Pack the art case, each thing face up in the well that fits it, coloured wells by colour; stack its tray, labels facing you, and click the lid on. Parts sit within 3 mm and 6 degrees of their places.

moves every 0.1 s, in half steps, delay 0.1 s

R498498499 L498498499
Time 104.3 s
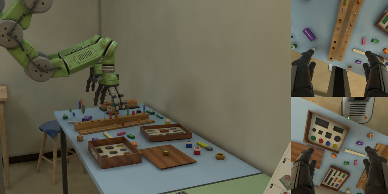C512 R461586622500600500429500570126t518426647i518574647m482574647r482426647e397541583 L440586699500600500571500430126t518574647i518426647m482426647r482574647e371543670

R499498502500502500500t500506500i500494500m500494500r500506500
R501498503500508500500t500512500i500489500m500489500r500511500
R507500511499522502500t500511500i500489500m500489500r500511500
R517500522495538504500t500509499i500490499m500490499r500510499
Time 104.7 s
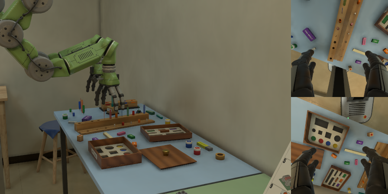C512 R463587624499600499437500578108t518438647i518562647m482562647r482438647e399540584 L440586699500600500571500430126t518574647i518426647m482426647r482574647e371543670

R528498531496554507500t500506500i500489500m500489500r500511500
R532498539496566510500t500505500i500489500m500489500r500511500 L497500501
R535498543496572510500t500505500i500488500m500488500r500512500 L493500503
R535498543497576508500t500507500i500489500m500489500r500511500 L488498504500498500500
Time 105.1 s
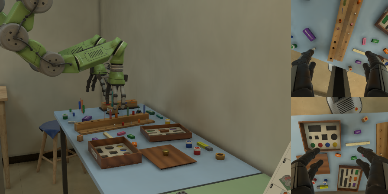C512 R469587631492600498475500597090t518444647i518550647m482550647r482450647e410535591 L440587699500600500571500430126t518574647i518426647m482426647r482574647e371543670

R536498541499576509500t500508500i500489500m500489500r500511500 L471498513500492500500
R536496541501576510500t500508500i500489500m500489500r500511500 L446498526500484500500
R534496540504576509500t500509500i500495500m500495500r500505500 L422498539500478500500
R534498540506576509500t500509500i500496500m500496500r500504500 L406498550500474500500
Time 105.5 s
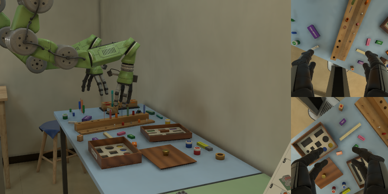C512 R477586640484599504531501595068t518454647i518538647m482538647r482462647e421529597 L430586704500600500578500438126t518574647i518426647m482426647r482574647e364547671

R533498542506576509500t500509500i500498500m500498500r500502500e535496515 L395500555500470500500
R533498542507576507500t500502500i500492499m500492499r500508499e529496513 L394500557500470500500e467510503
R534498540509576505500t500511498i500480496m500480496r500520496e521494508 L394500557499470502500
R535498538509576505500t500503500i500497500m500497500r500503500 L393502556499468502500
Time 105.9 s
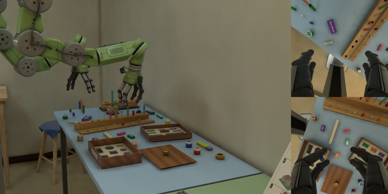C512 R485586650484597518577501563051t518463646i518530646m482530646r482470646e428527600 L408586716501600500590499456126t518574647i518426647m482426647r482574647e351550671

R534504540510576504500t500501500i500506501m500506501r500494501 L393500556502468501500
R532514539511576502500 L394500557502470501500
R531532541512576500500 L394500557501470503500
R531556541513576498500 L395500555501470503500
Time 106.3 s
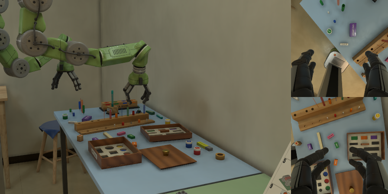C512 R493590659495595531599501512055t518464646i518535647m482535647r482465647e429528601 L385586728501600500598499478126t518574647i518426647m482426647r482574647e341551671

R531572541512576496500 L405500552501472503500
R531582541512574496500 L419500544501476503500
R529580537510568495500 L443498531501484503500
R525572532509560494500 L469498516500492500500
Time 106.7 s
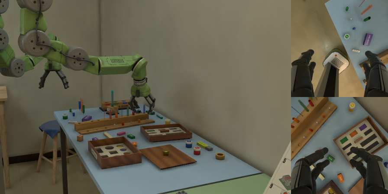C512 R501606668515592535591501459056t518464646i518536647m482536647r482464647e429533604 L368586738500600500600500495126t518574647i518426647m482426647r482574647e337551673

R517550522507544493500 L485498505500496500500
R507528511504524493500 L494498501
R501512503502510497500
R498502499501504498500 L499498497502500501500
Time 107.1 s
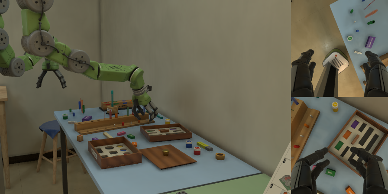C512 R504614672525591534580500440056t518464646i518536647m482536647r482464647e428536606 L366586739500600499600500497126t518574647i518426647m482426647r482574647e336551673

R498500499
hold
L498500499
hold
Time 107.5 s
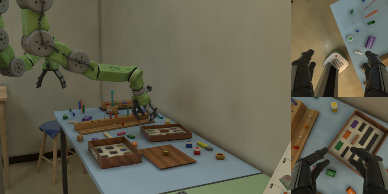C512 R504614672526591534580500440056t518464646i518536647m482536647r482464647e428536606 L366587739500600500600500497126t518574647i518426647m482426647r482574647e336551673

R499498497
R498498496
hold
hold
hold
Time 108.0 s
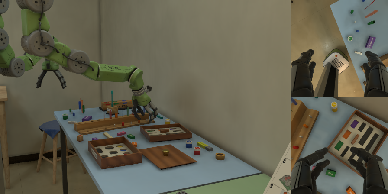C512 R504614671526591534580500440056t518464646i518536647m482536647r482464647e428536606 L366587739500600500600500497126t518574647i518426647m482426647r482574647e336551673

R499498497 B503498497
B510491488
B519482475
B528472464
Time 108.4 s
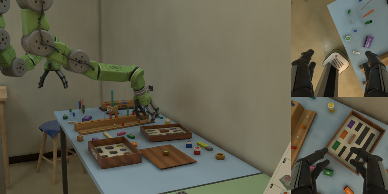C512 R510613666528590533578499437056t518464646i518536647m482536647r482464647e434536603 L375587738501600500600499494126t518574647i518426647m482426647r482574647e344551674

B536465455
B542459447
B544456443
B545455442
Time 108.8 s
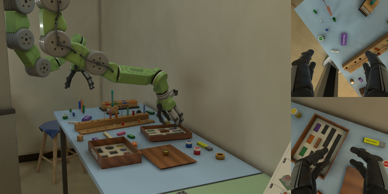C512 R544614640531591528567500426056t518464646i518536647m482536647r482464647e457536590 L421587732500600500598500479126t518574647i518426647m482426647r482574647e379551673

B543457443
B540461448
B535466455
B528472463
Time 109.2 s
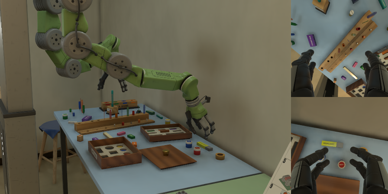C512 R571614609535591523555500416056t518464646i518536647m482536647r482464647e477536572 L465587718500600500593500464126t518574647i518426647m482426647r482574647e414551667

B519481474
B510491487
hold
hold
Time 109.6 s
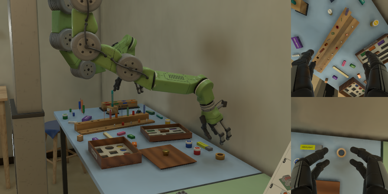C512 R579614598536591522551500414056t518464646i518536647m482536647r482464647e483536566 L478587713500600500591500459126t518574647i518426647m482426647r482574647e424551663

hold
hold
hold
hold
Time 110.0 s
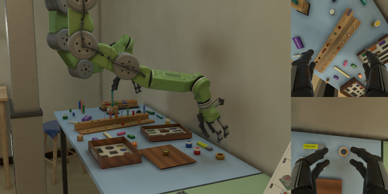C512 R578613599537591521551500414056t518464646i518536647m482536647r482464647e483536567 L476587714500600500591500459126t518574647i518426647m482426647r482574647e424551664

hold
hold
hold
R496496501
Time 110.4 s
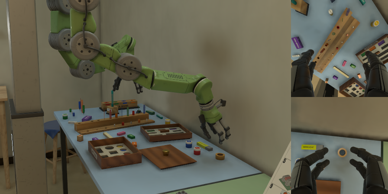C512 R578614598536591521551500414056t518464646i518536647m482536647r482464647e483536567 L477587713500600500591500459126t518574647i518426647m482426647r482574647e424551664

R504502503
R513510506
R521520509
R525526510
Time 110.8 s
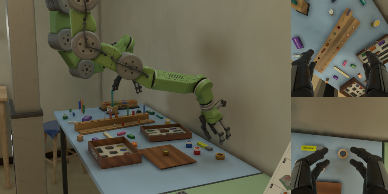C512 R581616600536591521551500414056t518464646i518536647m482536647r482464647e487535568 L477587713500600500591500459126t518574647i518426647m482426647r482574647e424551664

R515522507
R504512503
R498504500
hold
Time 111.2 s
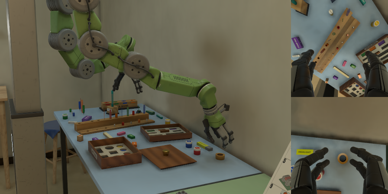C512 R583620601536591521551500414056t518464646i518536647m482536647r482464647e490535569 L477587713500600500591500459126t518574647i518426647m482426647r482574647e424551664

hold
hold
hold
Rt500518501i500490501m500515500r500512500
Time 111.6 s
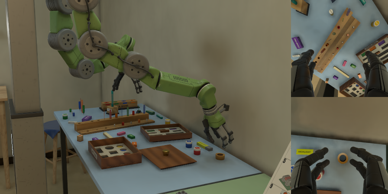C512 R583620601537591521551500414056t518464646i518536647m482536647r482464647e491535569 L477587713500600500591500459126t518574647i518426647m482426647r482574647e424551664

Rt500516501i500491501
Rt500517500i500490501r500511500
Rt500510499i500489500
Ri500489499
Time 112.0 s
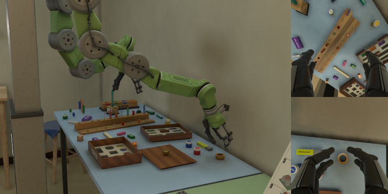C512 R583620601537591521551500414025t518484647i518524648m482550647r482476647e490535569 L477587713500600500591500459126t518574647i518426647m482426647r482574647e424551664

Ri500488499
hold
hold
hold
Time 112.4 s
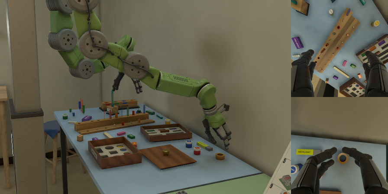C512 R583620601537591521551500414010t518487647i518513647m482550647r482477647e491535569 L477587713500600500591500459126t518574647i518426647m482426647r482574647e424551664

R496508499
R496520499
R496538499
R496550497
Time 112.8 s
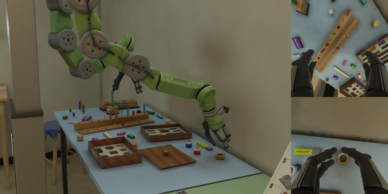C512 R583624601536591521551500414010t518487647i518513647m482550647r482477647e492535569 L477587713500600500591500459126t518574647i518426647m482426647r482574647e424551664

R496544497
R498526500
R498510500
R496502499
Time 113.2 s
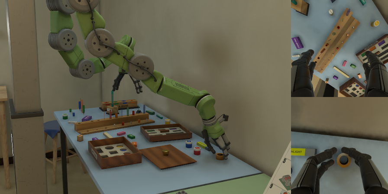C512 R583632601536591521551500414010t518487647i518513647m482550647r482477647e495536570 L477587713500600500591500459126t518574647i518426647m482426647r482574647e424551664

hold
hold
hold
hold
Rm500483500r500508501
